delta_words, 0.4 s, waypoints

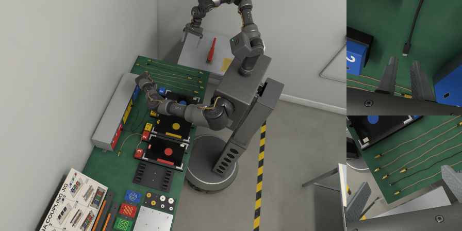R 172 1111 1248, -17 94 -30, -87 0 50, 110. L -104 1421 1059, 3 94 34, -100 0 8, 21. Base. Camera 1475, 4 86 51, 100 -5 0

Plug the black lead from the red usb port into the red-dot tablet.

R right 0 L left 3 down 38 away 1 cw 1 B500500500
